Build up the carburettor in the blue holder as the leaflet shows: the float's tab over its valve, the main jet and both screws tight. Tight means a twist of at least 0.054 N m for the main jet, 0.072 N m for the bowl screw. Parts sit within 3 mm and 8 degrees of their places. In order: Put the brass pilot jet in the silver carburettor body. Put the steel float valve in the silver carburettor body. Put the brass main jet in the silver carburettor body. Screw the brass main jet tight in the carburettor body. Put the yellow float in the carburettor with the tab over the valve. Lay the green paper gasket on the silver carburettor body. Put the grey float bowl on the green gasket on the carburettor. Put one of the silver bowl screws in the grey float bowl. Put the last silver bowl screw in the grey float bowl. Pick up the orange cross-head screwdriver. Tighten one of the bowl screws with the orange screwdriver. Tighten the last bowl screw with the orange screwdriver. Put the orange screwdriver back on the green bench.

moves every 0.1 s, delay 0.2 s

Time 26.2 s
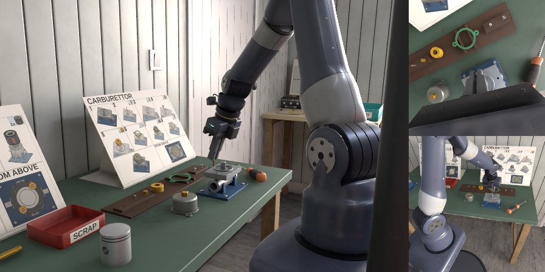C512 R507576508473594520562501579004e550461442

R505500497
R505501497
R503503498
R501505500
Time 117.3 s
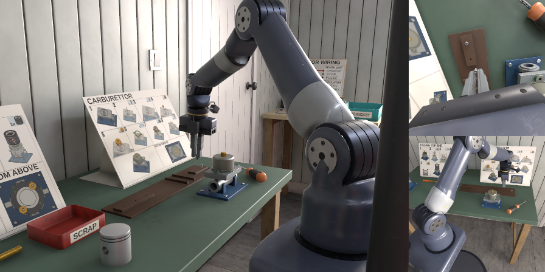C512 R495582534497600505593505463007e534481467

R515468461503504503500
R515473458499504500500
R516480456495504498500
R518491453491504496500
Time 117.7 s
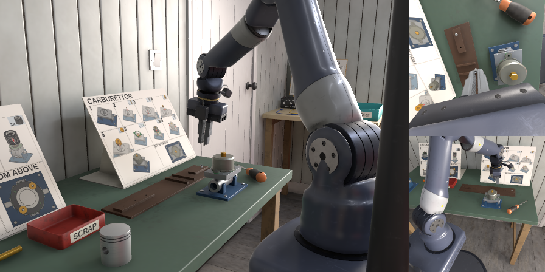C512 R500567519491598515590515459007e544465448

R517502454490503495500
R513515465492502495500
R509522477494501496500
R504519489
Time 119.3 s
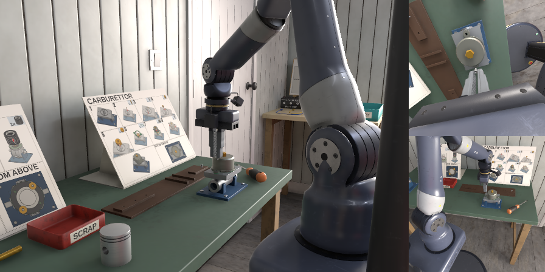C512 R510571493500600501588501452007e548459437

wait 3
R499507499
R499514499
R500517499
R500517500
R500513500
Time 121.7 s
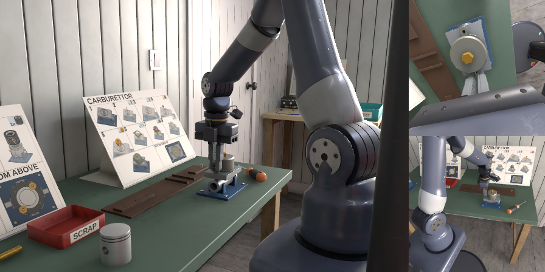C512 R509580493500600501588501452007e545462442

hold
hold
R501502500
R501499500
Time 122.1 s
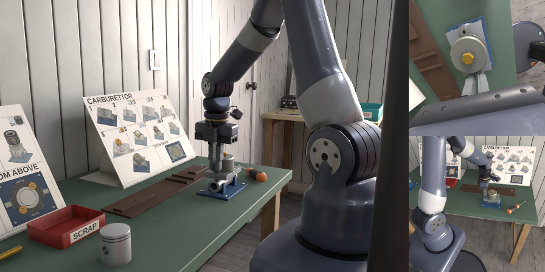C512 R509580493500600501588501452007e544462442

R500499499
R500499498
R500502498
R500505499
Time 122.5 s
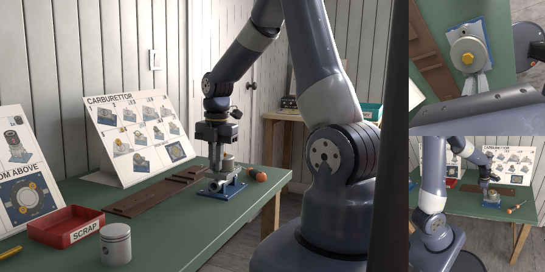C512 R509580493500600501588501452007e544462442

hold
hold
R500502500500500500514
R500502500500500500505
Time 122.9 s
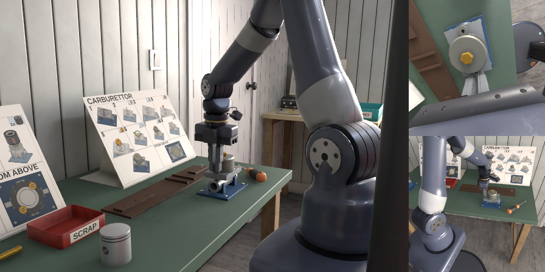C512 R509581492500600501588501452007e544462442

hold
hold
hold
hold
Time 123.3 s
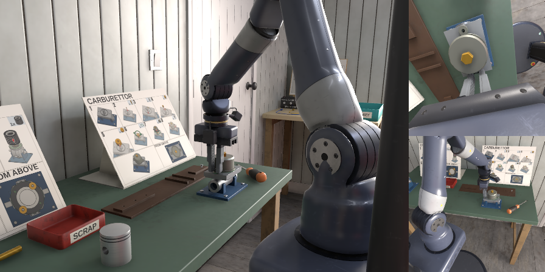C512 R509581492500600501588500452013e544462443

R500496500500501501507
R500492500
R501487499500500500500
R501484499
R500483500
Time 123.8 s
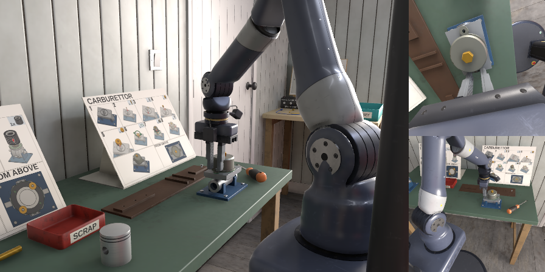C512 R509580492499600501587501451020e545462442

R500483501500499500500
R500479503501496500500
R500475509502491501500
R497478525505482502500
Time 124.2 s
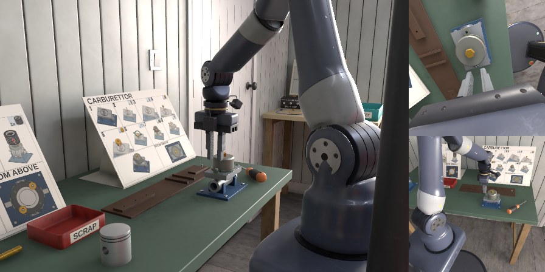C512 R509571493500600501588501453020e547460438

R494484539509473503500
R493493544510468502500
R494500543510467500500
R493506541509466498500
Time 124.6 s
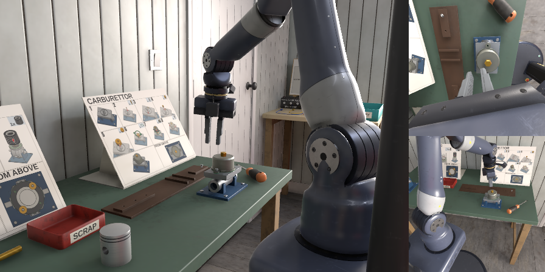C512 R507563505494599510598507483020e549459438

R494510537507465496500
R494514536504465494500
R495517535502465493500
R494521535499465493500
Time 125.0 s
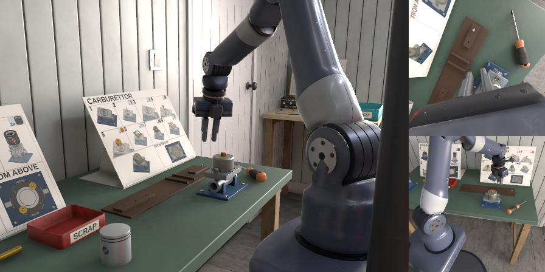C512 R504566523491598516593503536020e546464448

R495522535497466492500
R495525535495467492500
R494528535493469493500
R495528530494476495500
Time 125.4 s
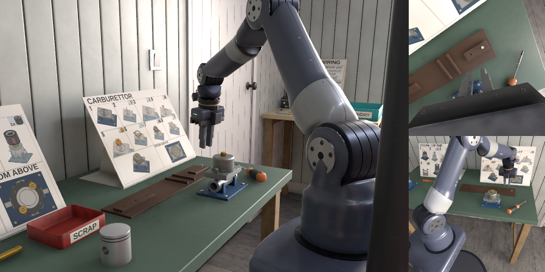C512 R501576539495599509562496578020e539476464

R497524522497484498500
R499516512499492499500
R500509503500498500500
hold
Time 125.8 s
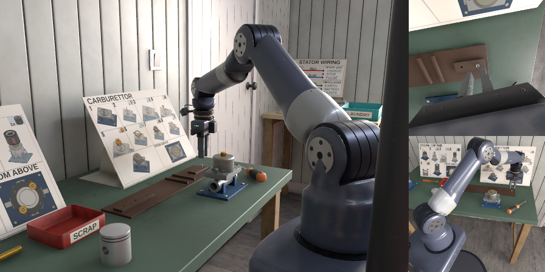C512 R500588550500600500534500594020e534495479

R500500499
hold
hold
hold
hold
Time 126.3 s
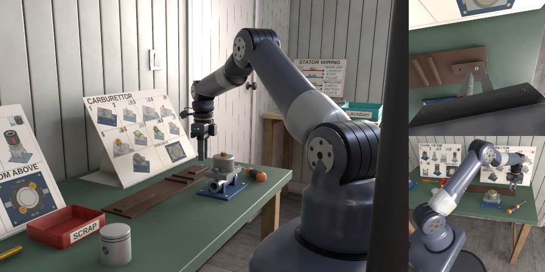C512 R499589551500600500534500594020e533497480

hold
hold
R501498498
hold
R501499499
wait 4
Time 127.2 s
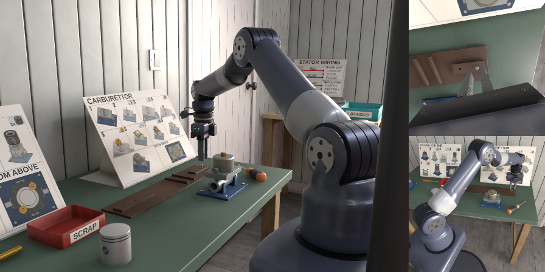C512 R500589551500600500534500594020e533497480

hold
R501505500
R501511500
R501511500
R501508499
R501506499
R500504499
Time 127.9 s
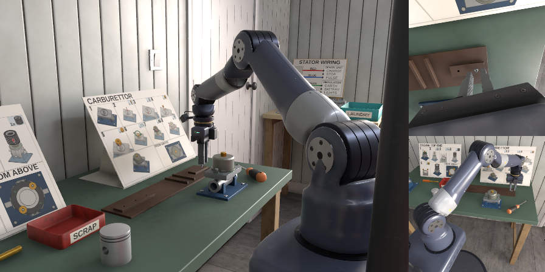C512 R500593551500600500534500594020e533498481

hold
hold
hold
hold
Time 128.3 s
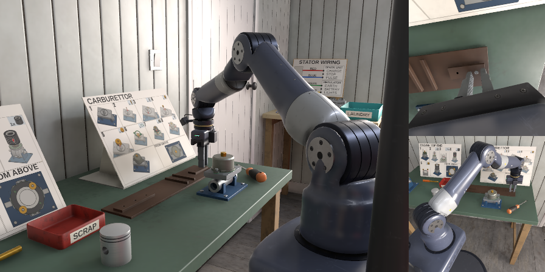C512 R500595551500600500534500594020e533499482

hold
hold
R501500499500500500480
hold
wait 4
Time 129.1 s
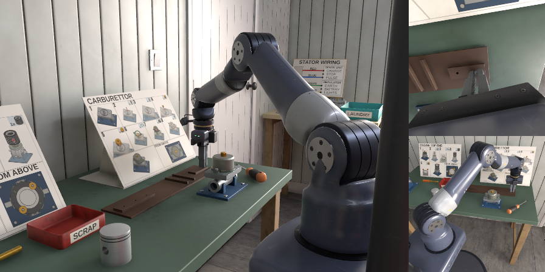C512 R500595551500600500534500594008e533499482

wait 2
R501495500
R501491500
R500487499
R501483497500498500500
R507475487501488500500
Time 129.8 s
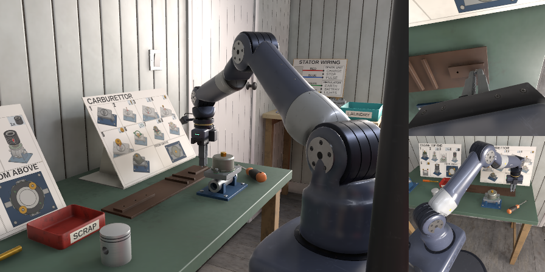C512 R500594551500600500534500594007e533499481

R514470476500477500500
R516469472500470500500
R515475472500467499500
R515479473500465499500
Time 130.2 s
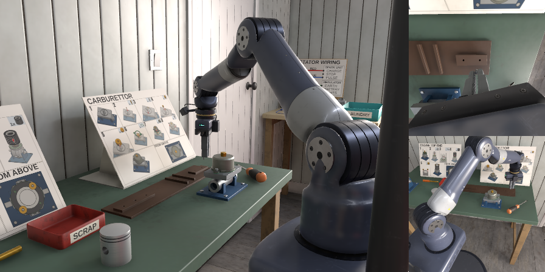C512 R502584546500600500516500599007e536489476

R516481472500465500500
R516483472500466500500
R516485471500465499500
R518488468500464499500
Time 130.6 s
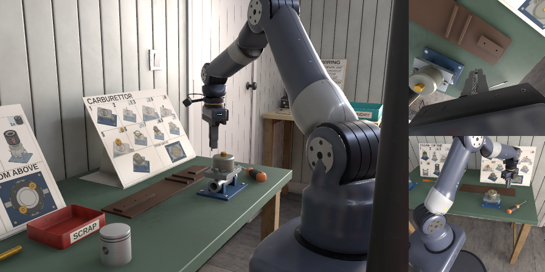C512 R509574534500600500465499593007e541476465

R520491465500466500500
R518496468500474500500
R515501474500482500500
R509505485499490499500
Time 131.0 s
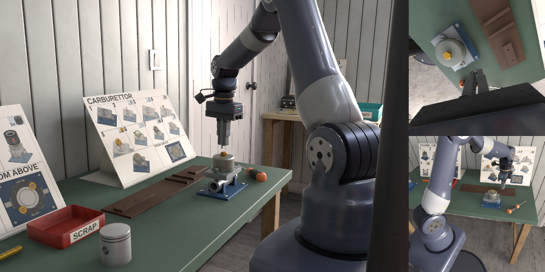C512 R515569522500600501426499567007e547466453

R503506495
R500504500500500500500
hold
hold
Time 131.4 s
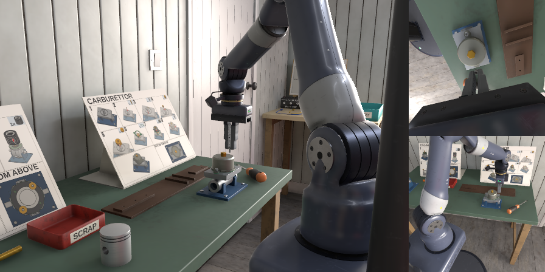C512 R521570513500600500412500548007e549464449

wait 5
R500500500
hold
hold
hold
R501507500
R501514500
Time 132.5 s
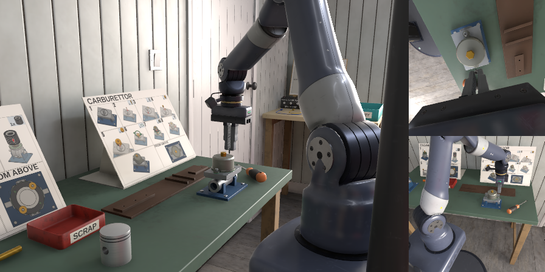C512 R520571513500600500413500548007e549464449

R500517500
R500517500
R500512500
R501506500
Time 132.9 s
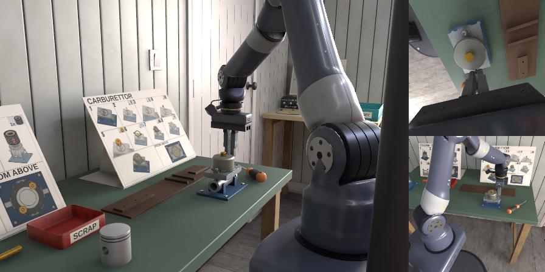C512 R520577513500600500413500548007e548465451

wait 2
R501500500
R501498499
R500498499
hold
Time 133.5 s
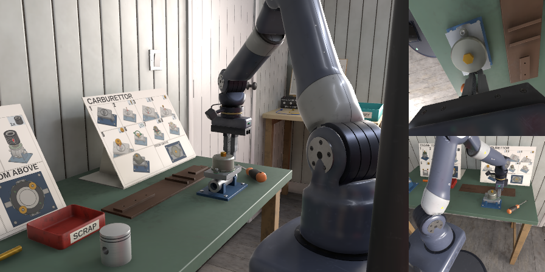C512 R520579513499600500413499548007e548466453

R500502499
R500504499
hold
hold
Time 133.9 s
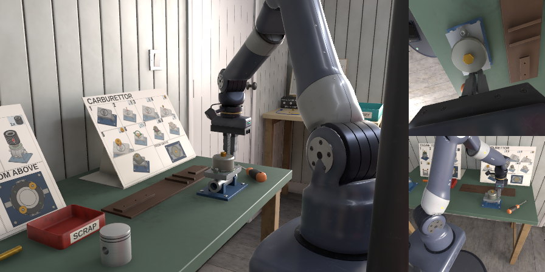C512 R520579513500600500412500548007e548466453

R500500499
R501498499
R501498500
R502499502
R501502502
R501503500
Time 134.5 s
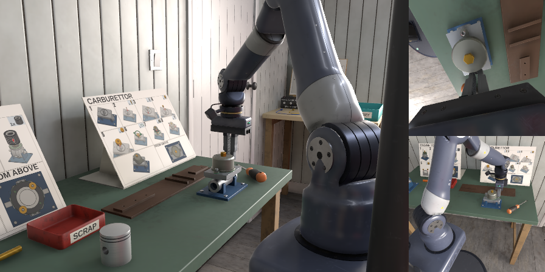C512 R520578513500600500412500548007e548466452

R500503500
hold
hold
R500500499
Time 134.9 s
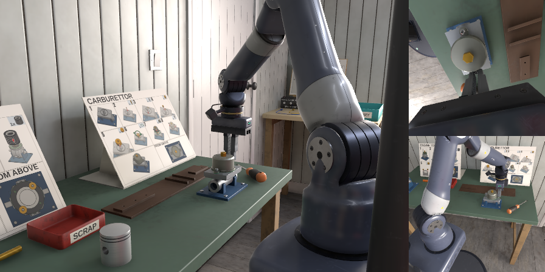C512 R521579514500600500413499548007e548466453

R500498499
R501498499
R501499498
R501501498
R500503499
